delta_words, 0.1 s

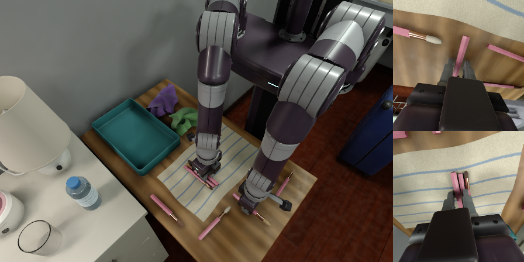R 21 766 382, -1 100 1, -68 0 -73, 23. L 159 776 269, 0 100 1, 66 -1 75, 27. Base. Camera 790, -2 80 60, 100 2 0

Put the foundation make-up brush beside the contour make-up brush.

R right 0 open 5 L right 0 close 1 B500500500
